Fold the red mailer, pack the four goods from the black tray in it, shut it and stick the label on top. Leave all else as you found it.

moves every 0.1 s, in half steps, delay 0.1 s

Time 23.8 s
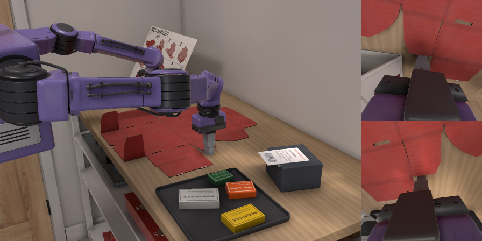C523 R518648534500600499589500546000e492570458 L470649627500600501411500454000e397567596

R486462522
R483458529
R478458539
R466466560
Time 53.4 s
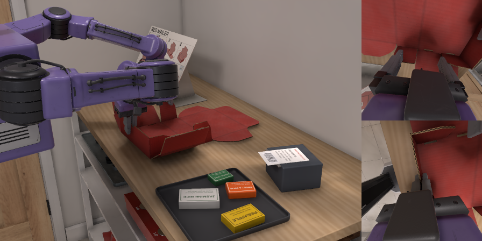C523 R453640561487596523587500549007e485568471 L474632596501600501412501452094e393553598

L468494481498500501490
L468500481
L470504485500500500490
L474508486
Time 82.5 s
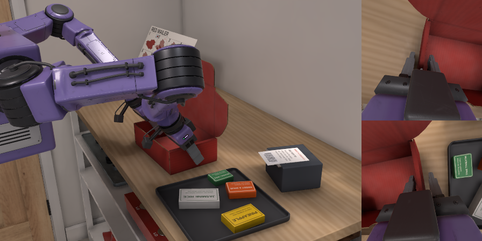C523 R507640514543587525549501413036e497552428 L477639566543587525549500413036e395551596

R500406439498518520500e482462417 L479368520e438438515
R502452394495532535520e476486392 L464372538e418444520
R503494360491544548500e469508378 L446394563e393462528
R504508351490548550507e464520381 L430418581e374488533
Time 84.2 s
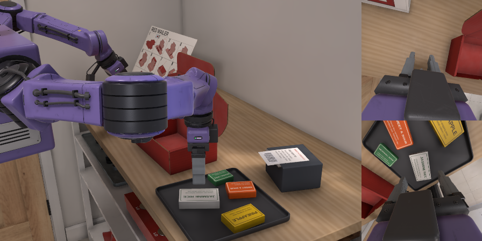C523 R507627466500600500497500400082e483552388 L452616594544586525549500413036e351548606

hold
R497498497
R496498495
hold
hold
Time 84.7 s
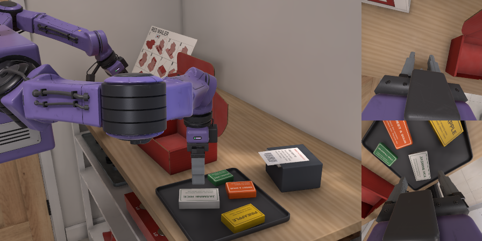C523 R507626466500600500497500400082e482552388 L452616594544586525549500413036e351548606

hold
R500530500
R500562500
R498588501
R498592501500498500500
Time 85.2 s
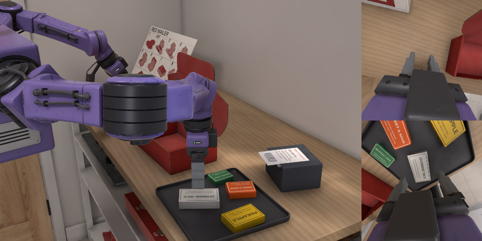C523 R507631465499600500496500400082e483553388 L452616594544586525549500413036e351548606

R498578501
R500560500e512516515
R500532500
R500514500
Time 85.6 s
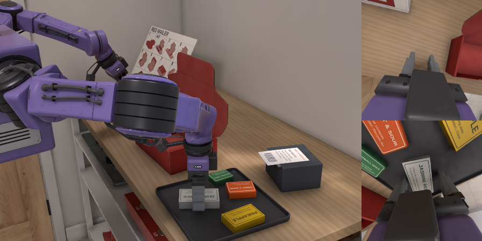C523 R507646466499600500497500400082e486554393 L452616594544587525549500413036e351548606

hold
R500500500500500500497
hold
R500500500500500500497
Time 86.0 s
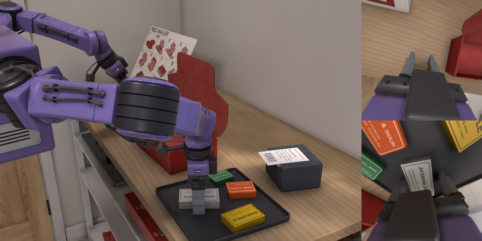C523 R507648466500600500497500400079e486555393 L452616594544586525549500413036e351548606

hold
R500500500500500500497
hold
R500500500500500500497
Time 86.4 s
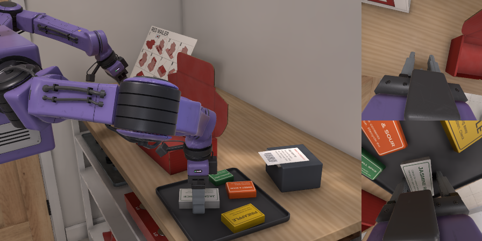C523 R507648466500600500497500400073e486555393 L452616594544586525549500413036e351548606

hold
R499500498500500500497
hold
R500500500500500500497
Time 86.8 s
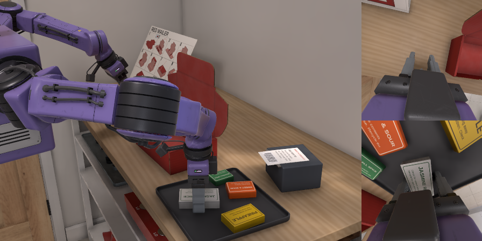C523 R507648466500600500497500400067e486555393 L452616594544586525549500413036e351548606

hold
R500500500500500500497
hold
R500500500500500500497
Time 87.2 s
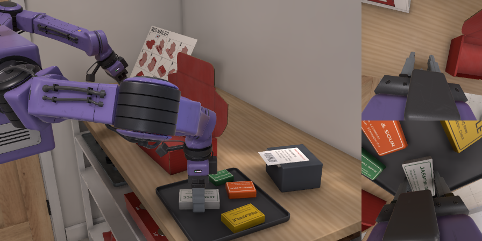C523 R507648466500600500497500400061e486555393 L452616594544586525549500413036e351548606

hold
R500500500500500500497
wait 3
R500468500
R498436507
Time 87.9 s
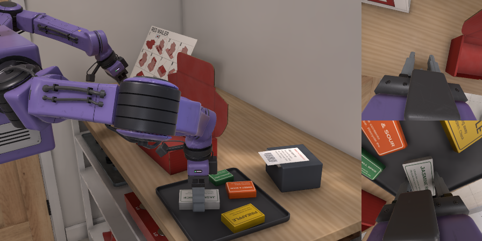C523 R507648465500600500498500400057e486555393 L452616594544586525549500413036e351548606

R495410535500492500500
R487410572500482500500
R483426611500472500500e539452590
R479446636500466500500e545456618
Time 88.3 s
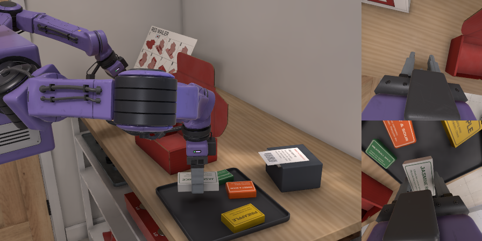C523 R506634471500600500502500400057e487551395 L452615593544586525549500413036e351548606

R477460648500462500500e541466632
R475462648500462500500e530472636
R475462648502462499500e518480638
R476464646503462501500e506486635
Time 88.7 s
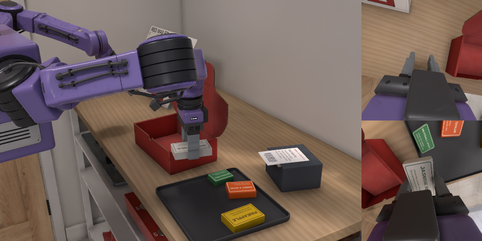C523 R502626496500600499524499403057e494543417 L452616594543587525549500413036e351548606

R476482639503464501500e499502627
R481510623502468499500e495520620
R487564580502478499500e498544587
R496608537e503562552
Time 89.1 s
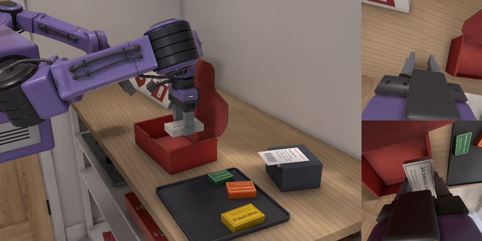C523 R498622522499600499545500411057e495543441 L452616594544586525549500413036e351548606

R500622506e505564528
R503606497e504556518
R503578497e502542512
R501556497501500497513e501530508
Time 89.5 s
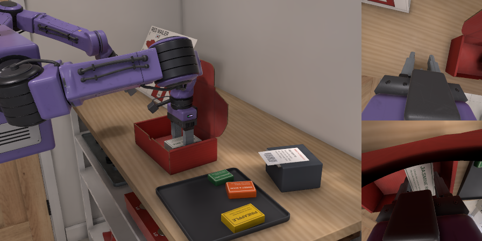C523 R497641527499600500550500413057e495553449 L452616594544587525549500413036e351548606

R500530500e500518506
R499514498
L500498500
hold
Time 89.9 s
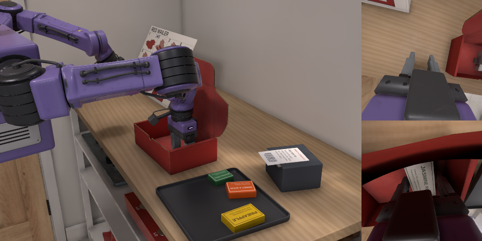C523 R497648527500600500550500413070e495557451 L452616594544586525549500413036e351548606

hold
hold
R501470497
R501436497
R504392494e500442475
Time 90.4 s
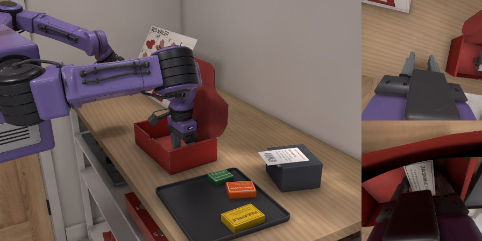C523 R497647526500600500550500413070e495557450 L452616594544586525549500413036e351548606

R507376483e500440462
R522392448501502502500e503448429
R538430407499502503503e505466399
R552470374e504488376
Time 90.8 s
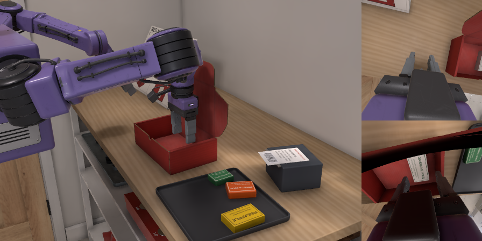C523 R499627523500600501549500413070e495546443 L452616594544586525549500413036e351548606

R558490360498502501505e498504370
R559500357e488512367
R559502357e479518370
R557502358498502501500e470524375
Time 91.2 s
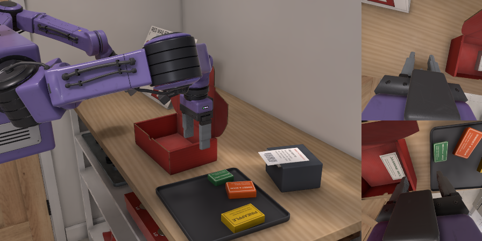C523 R509623499500600501548501412075e495545419 L452616594544587525549500413036e351548606

R559504357498502501503e462530382
R559504357e454530389
R559504357498502501500e452536402
R556502362
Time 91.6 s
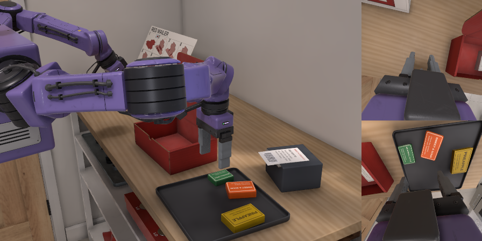C523 R519624474499600501548501412078e488550398 L452616594544587525549500413036e351548606

R553502370
R545502390497502499500
R535502416
R521502450
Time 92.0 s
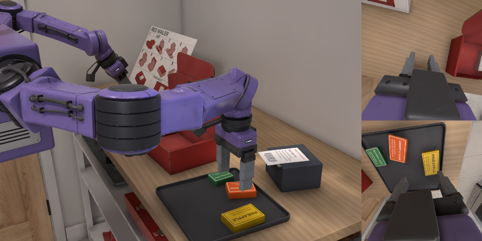C523 R528624450499600501547501412078e479556383 L452616594544586525549500413036e351548606

hold
hold
hold
R500500500500500500500
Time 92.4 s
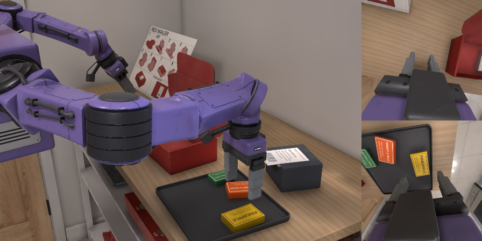C523 R531624444500600500546500411078e477557381 L452616594544586525549500413036e351548606

hold
hold
R501530502
R501562504
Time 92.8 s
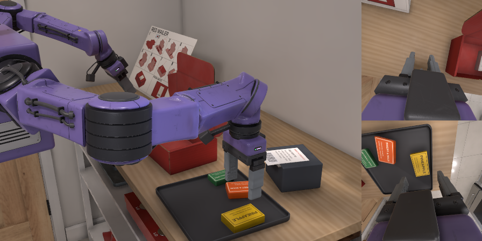C523 R531624444500600500546500411078e477557381 L452616594544586525549500413036e351548606

R501588504
R503590501
R502578499
R500560500
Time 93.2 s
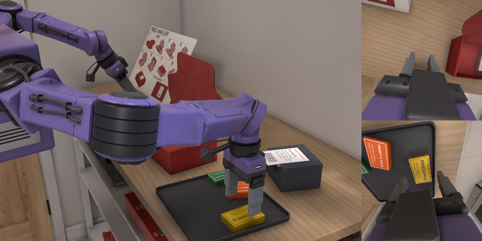C523 R531637445499600500546500411078e480558384 L452616594544586525549500413036e351548606

R498534501
hold
hold
R500502500500500500497
